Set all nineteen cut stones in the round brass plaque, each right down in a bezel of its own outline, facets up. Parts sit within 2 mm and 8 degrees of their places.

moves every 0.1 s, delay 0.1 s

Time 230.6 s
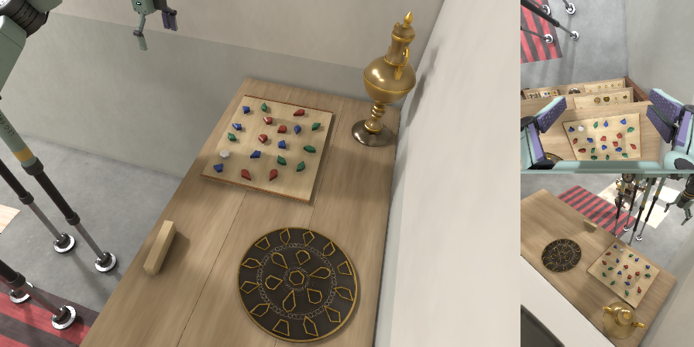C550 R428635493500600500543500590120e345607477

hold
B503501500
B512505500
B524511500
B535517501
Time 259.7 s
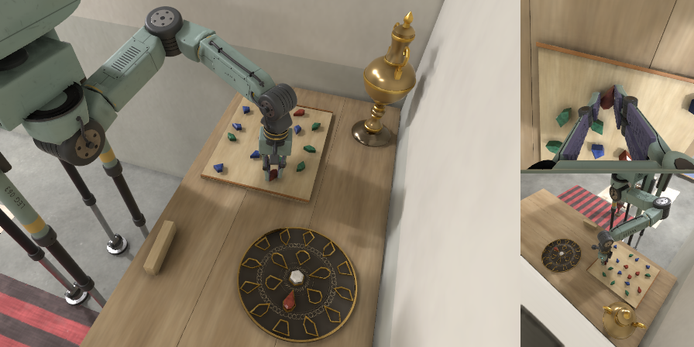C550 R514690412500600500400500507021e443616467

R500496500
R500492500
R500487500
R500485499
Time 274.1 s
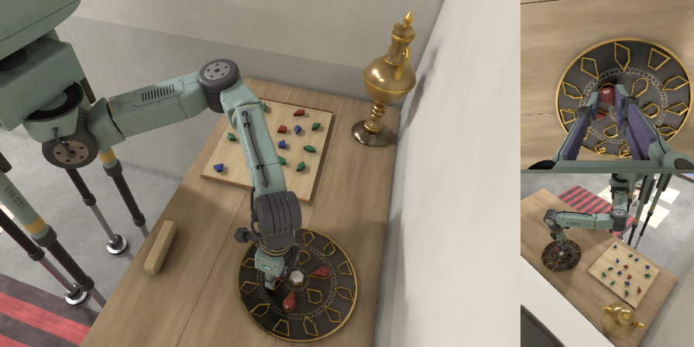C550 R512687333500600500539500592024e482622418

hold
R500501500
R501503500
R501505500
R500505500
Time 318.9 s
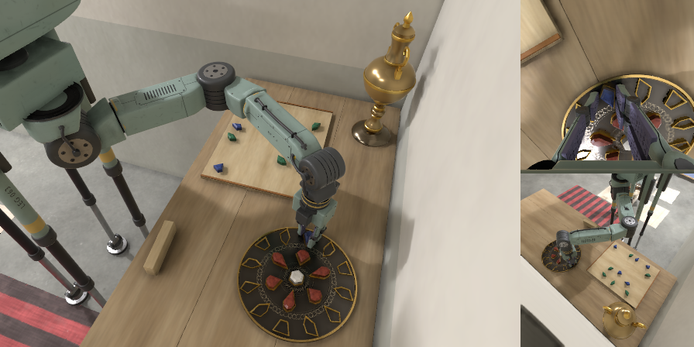C550 R534692363500600500574500433028e477633433

R500486500
R500484501e499490500
R500483506e498488502
R500484513
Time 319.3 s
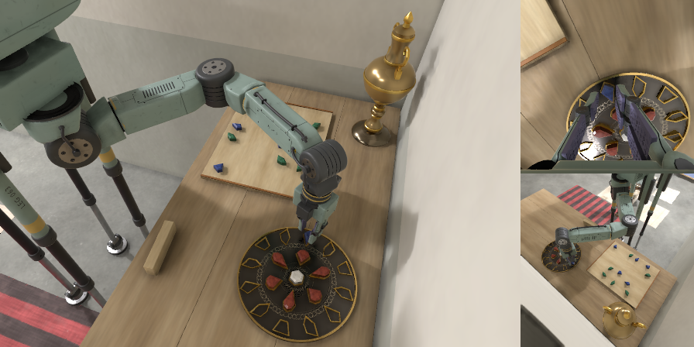C550 R534686363500600500574500433028e477631433

R500486523500501500500
R500489531500502500500
R500492541500502500500e484495525
R500495549500502501500e480496529
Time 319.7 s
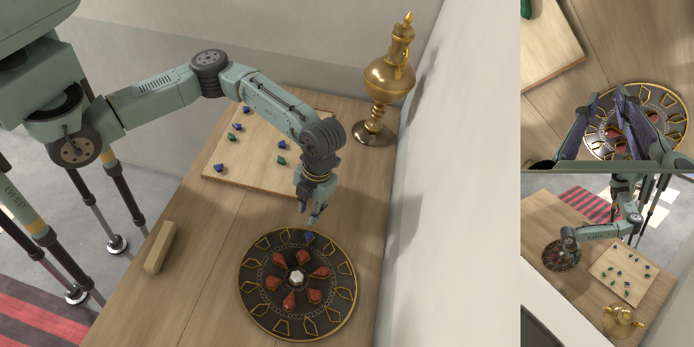C550 R534680374501600500573500432028e474628439

R499498553500502501500
R499499554500502500500
R500501553500503500500e478502526
R500503554e478502524
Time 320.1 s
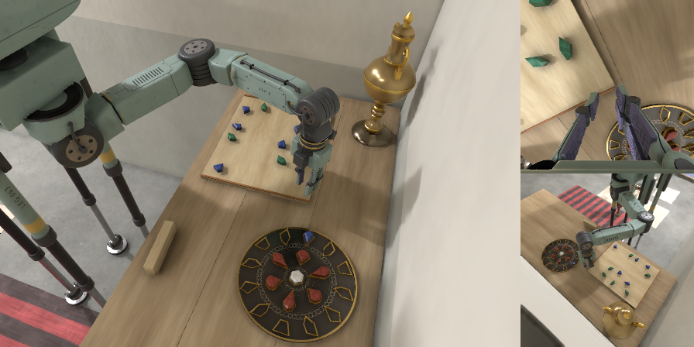C550 R534679397500600500571499429028e465628451

R500505547500502500500e483503518
R500508540501502500500e486504514
R500509530
R500511522500501500500
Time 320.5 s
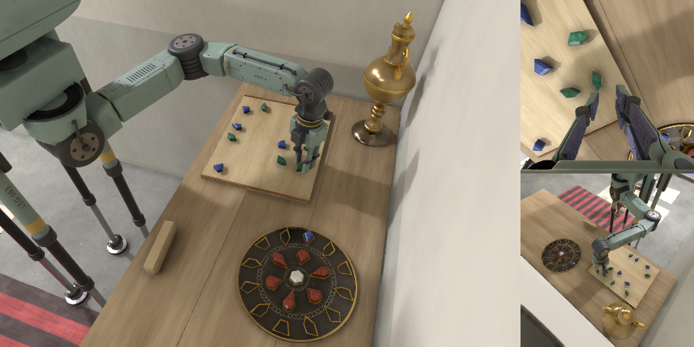C550 R534682416500600500569500427028e456629460

R500510513
R500509507
R500506502
R500505500
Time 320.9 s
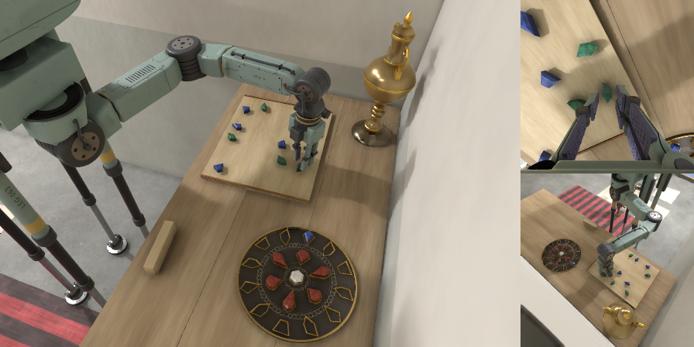C550 R534686421500600499568500427028e454632462

hold
hold
hold
R500503500
R499506500
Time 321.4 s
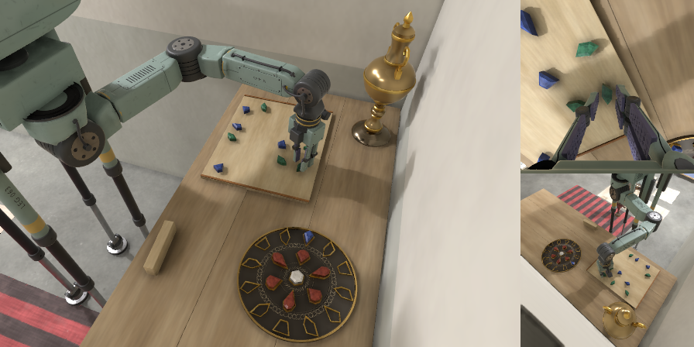C550 R534687421500600500568500427028e454633462

R499508500
R500507500
R500505500
R500503500
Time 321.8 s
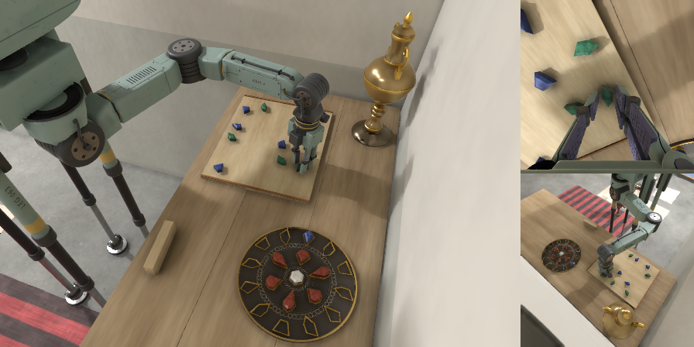C550 R534690421500600500568500427028e454634463

hold
hold
R500500500500500500472
hold
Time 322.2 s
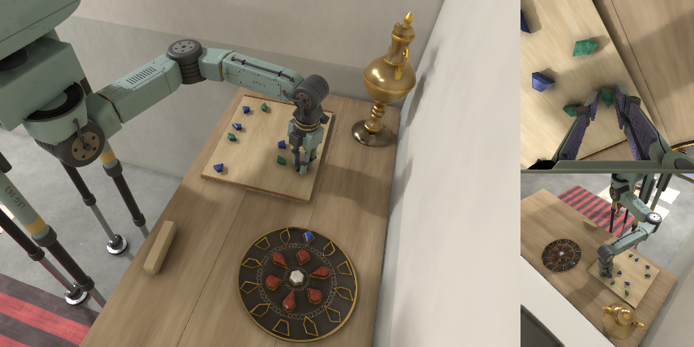C550 R534690421500600500568500427028e454635463

hold
hold
hold
hold
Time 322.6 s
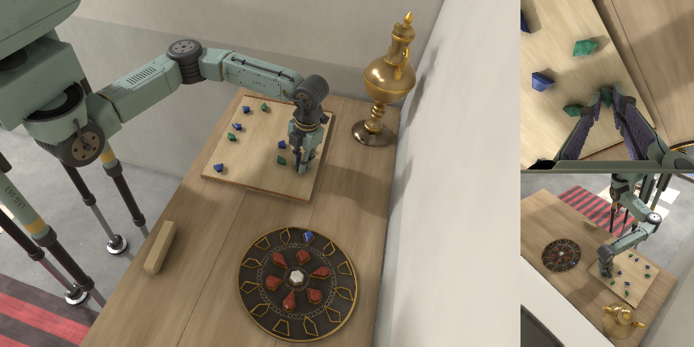C550 R534690421500600500568500427018e454635463

hold
hold
hold
hold
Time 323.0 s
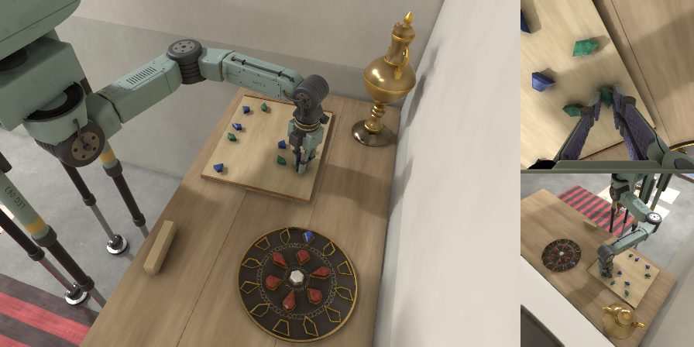C550 R534690421500600500568500427018e454635463

R500496500
R500492500
R500487500e502489498
R500484499
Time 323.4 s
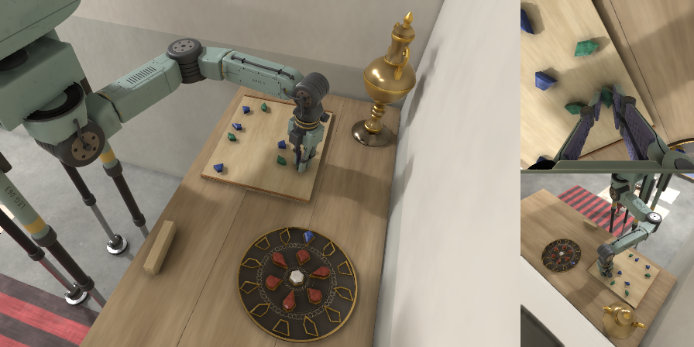C550 R534688421500600500568500427018e454634463

R502484494
R503486486
R505489474
R507491463
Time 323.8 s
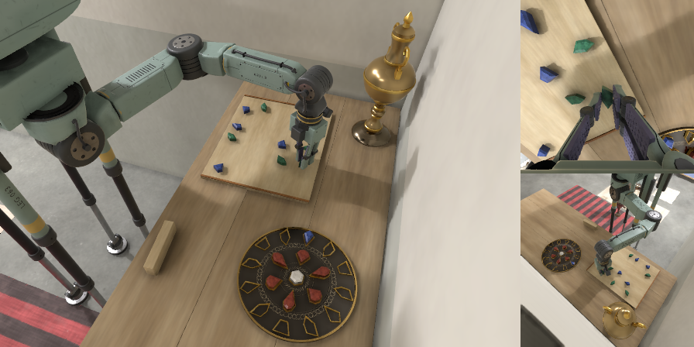C550 R535682417500600500568500427018e455630461

R510493451501499500500e525494474
R511496444e528492468
R512498439e529496464
R512500438e528498461
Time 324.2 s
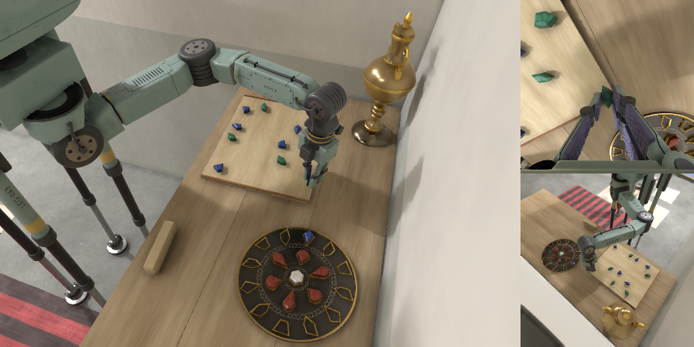C550 R539679396500600501569501427018e465628451

R512501437499499500500e527500458
R512503439e524502457
R511505446499499499500e520503460
R509508454500499499500e514504466
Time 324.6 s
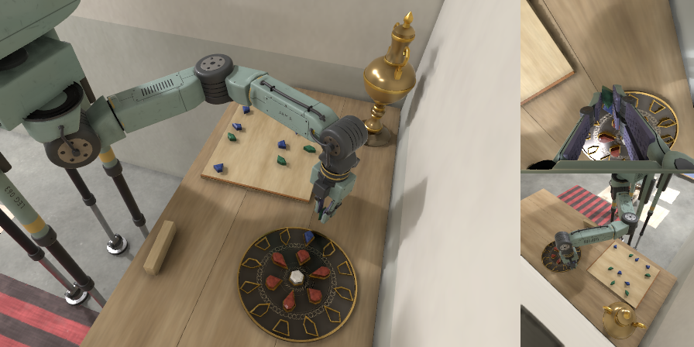C550 R544680369499600500570501428018e477627432

R507510465e511505472
R505511475e507505480
R503510487
R502508493
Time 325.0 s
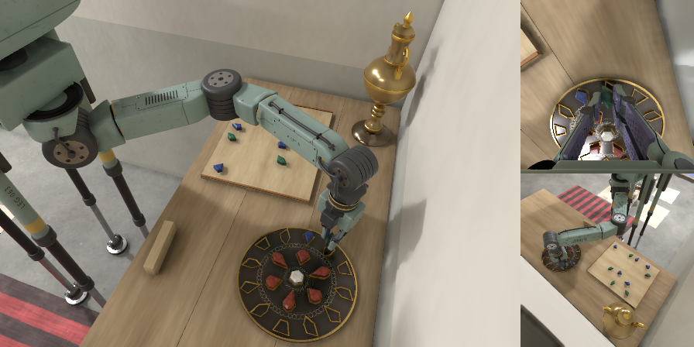C550 R547684356500600501570501429018e482629419

R501507497
R500505500
hold
hold
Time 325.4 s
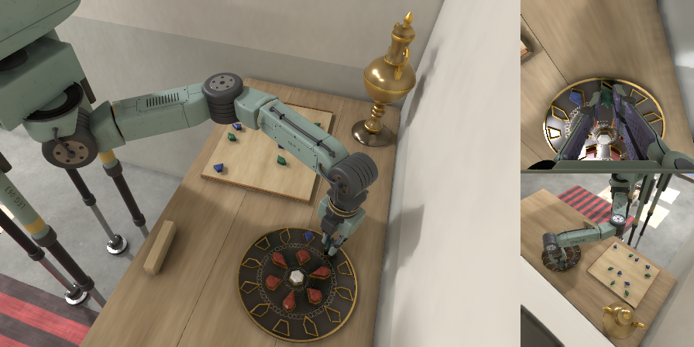C550 R547687355500600500570500429018e483631418

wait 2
R499502500500499500500
R499504499
R500505500
R500505500
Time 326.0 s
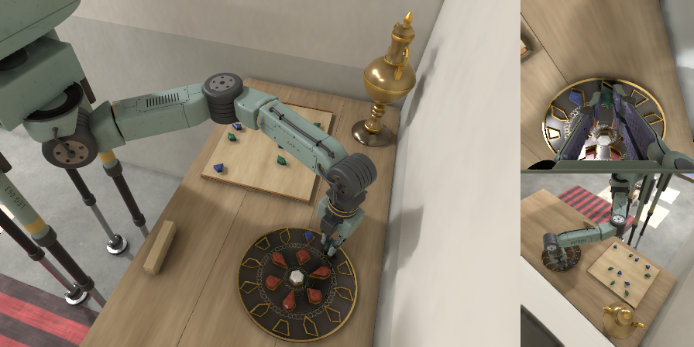C550 R547688355500600500571500429018e483631418

R500505500
R500505500
R500505500
R500505500
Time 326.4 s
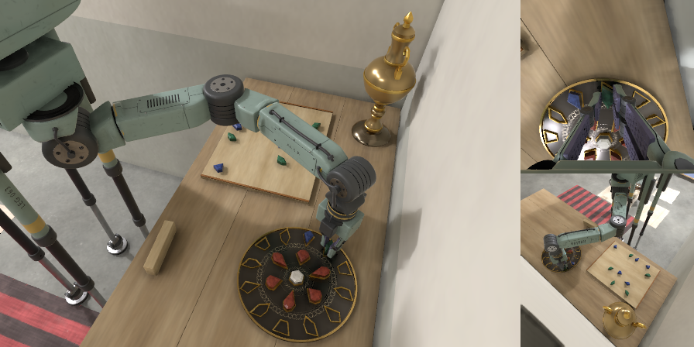C550 R547690355500600500571500429018e483633418

R500505500
hold
R500502500
hold
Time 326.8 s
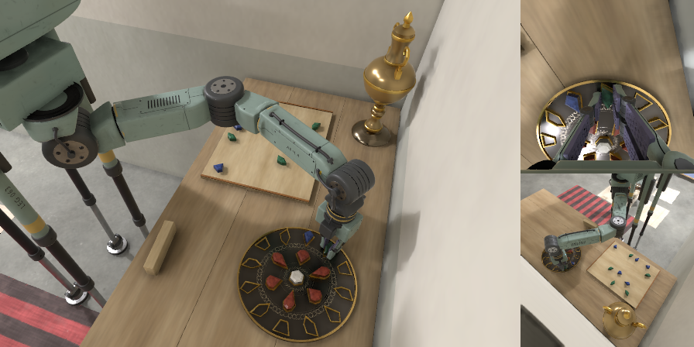C550 R547692355500600500571500429018e483634418

hold
hold
R500500500500500500510
R500500500500500500507
hold
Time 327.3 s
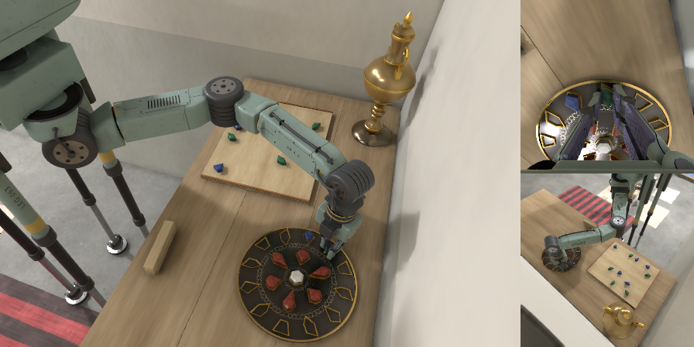C550 R547692355500600500571500429018e483634418

hold
hold
hold
R500496500
R500491500
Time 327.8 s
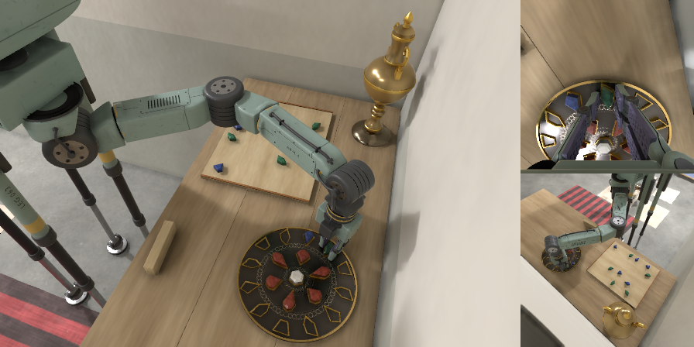C550 R547692355500600500571500429025e483634418

R500487500
R499484501500499500507
R499483506e497488505
R499483514
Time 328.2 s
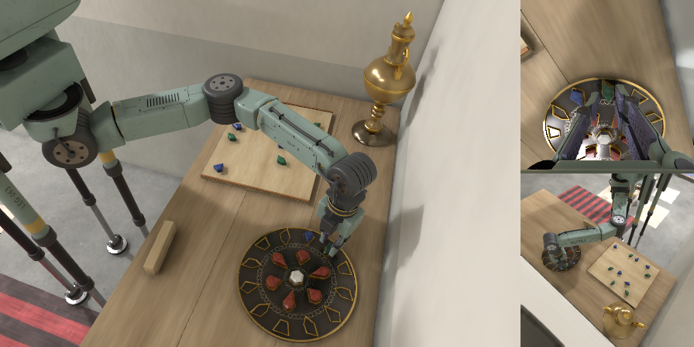C550 R546686355500600500571500430027e483632418

R497486526
R495489537500499500500
R494492549500498500500e484495537
R493495556500498501500e480496540
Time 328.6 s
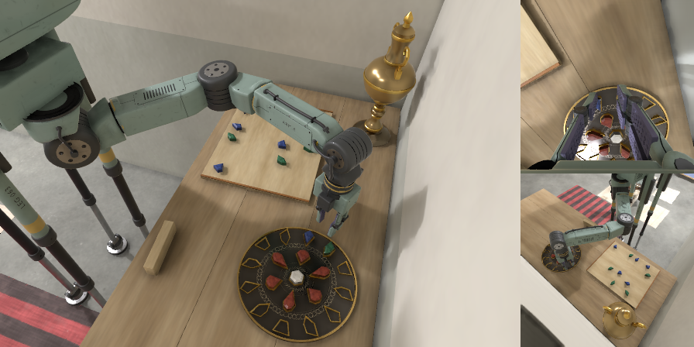C550 R545680367501600500572500431032e480628427

R493497561500498501500e477499541
R492499562500497501500e476501539
R492500562500497500500e473501538
R492500563500498500500e474501534
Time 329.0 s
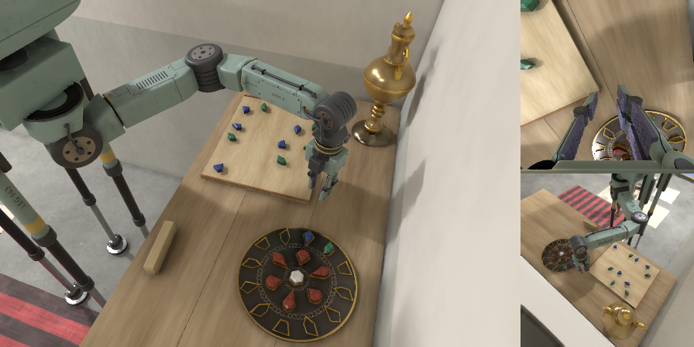C550 R542679393500600500575500433032e470627444

R492500562500498501500e474502530
R493500562500498501500e475500526
R493500562501498500500
R492500563501497500500
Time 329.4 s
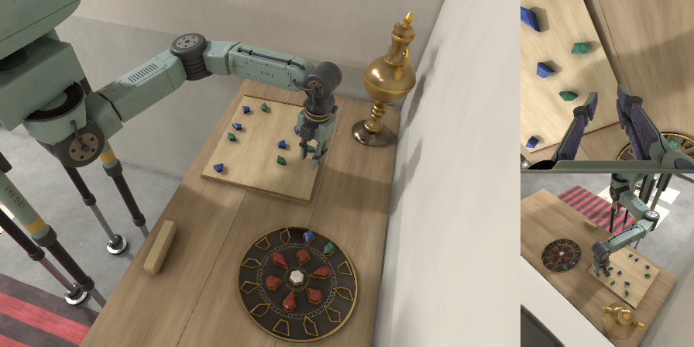C550 R539679420500600499576499435032e459628458

R492502563e478503519
R493503561500498500500e480502516
R493505556500497500500e483502513
R494508548e486503510
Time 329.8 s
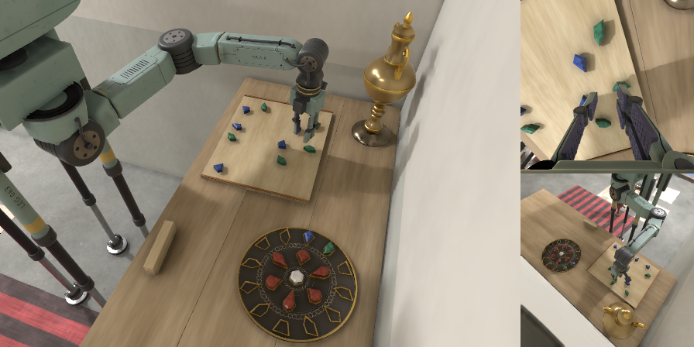C550 R535680446500600499579499438032e449629466

R496510534501499500500
R497511525
R498510515
R499508508
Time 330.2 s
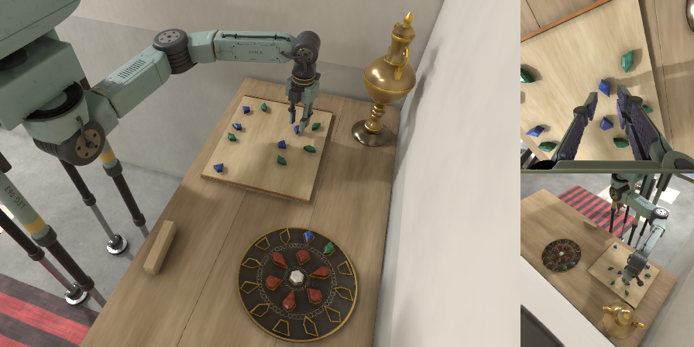C550 R533684460500600500580500440032e444631469

R500506502
R500504500
R500502500
hold
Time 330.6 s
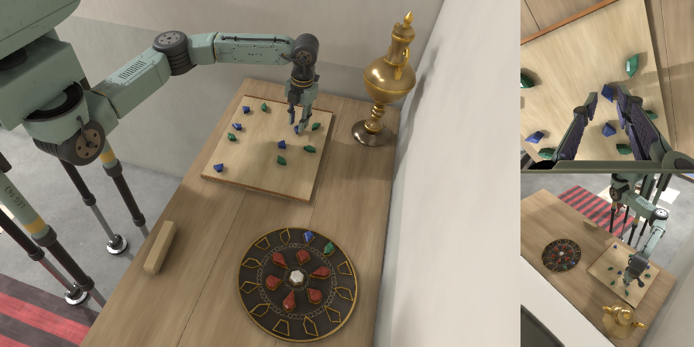C550 R533687461500600500580500440032e443633470

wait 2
R500503499500499500500
R499506499
R499508500
R500507501
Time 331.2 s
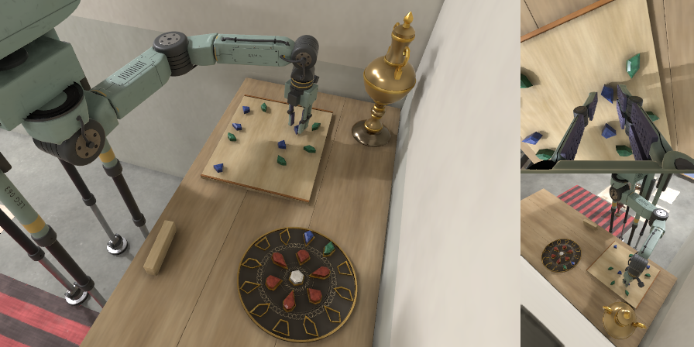C550 R533688461500600500580500440032e443633470

R500505500
R500503500
R500502500
hold
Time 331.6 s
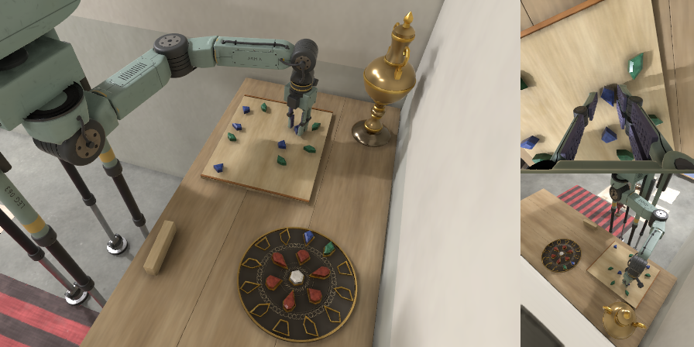C550 R533690461500600500580500440032e443635470

R500500500500500500468
hold
hold
hold
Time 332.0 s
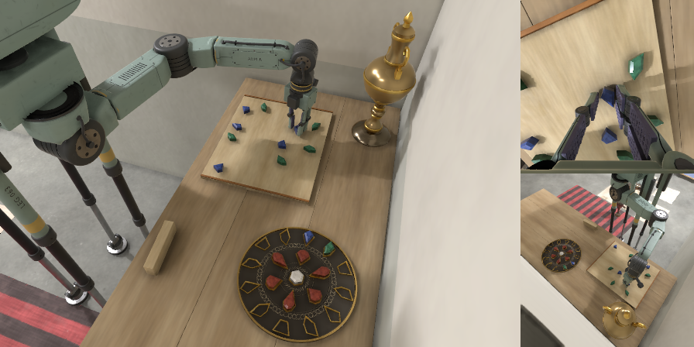C550 R533690461500600500580500440025e443635470

hold
hold
hold
hold
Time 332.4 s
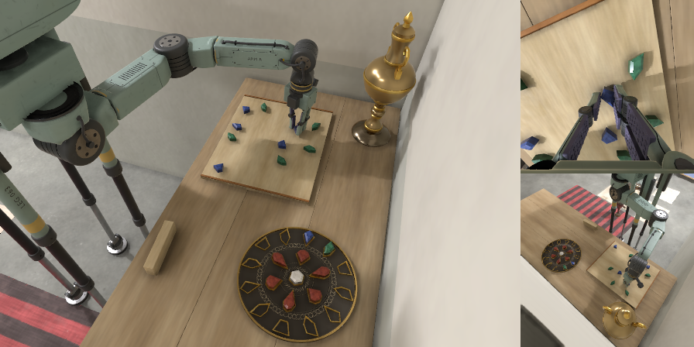C550 R533690461500600500580500440021e443635470

hold
hold
R500496500
R500492500
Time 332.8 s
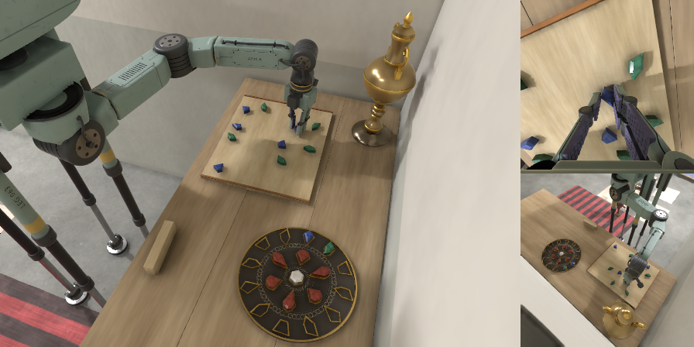C550 R533690461500600500580500440021e443635470

R500487500
R500484499e500490499
R498484493500498500500e501488499
R496487486500494501500
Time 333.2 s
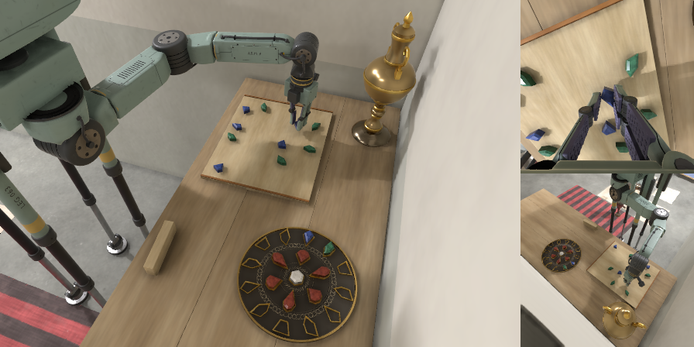C550 R533685461500600500580500441021e443632470

R493488475500489500500
R491491464500484500500
R488494453500479500500e501494499
R486497445499476501500e501492498
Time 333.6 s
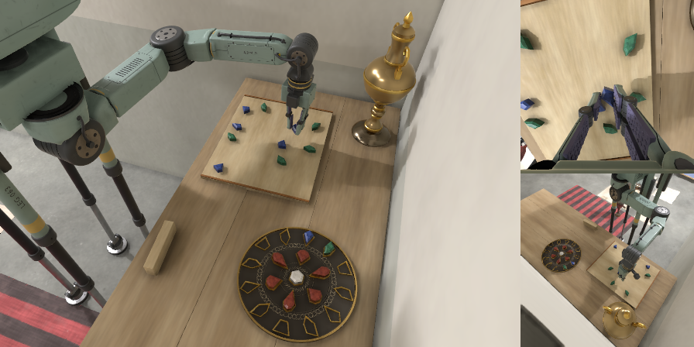C550 R530680448500600501590500457021e442629470

R484498441499475501500
R484499439499474500500
R484500438499473500500e511495492
R484500438499473501500e516492488
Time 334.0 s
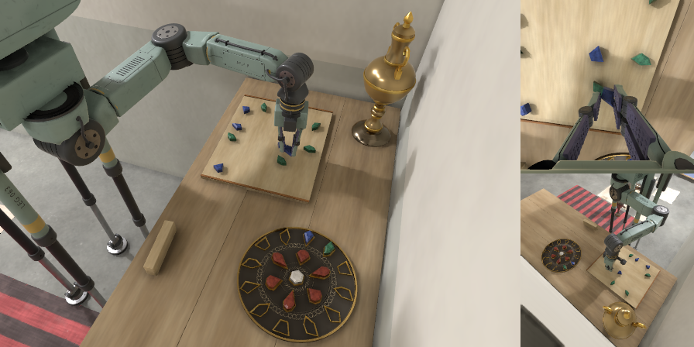C550 R523679423501600501600499493021e444627469

R483500438499473501500e519492485
R484500437500472500500e522493482
R484500438500473500500e523491479
R484500437499473500500e525491476
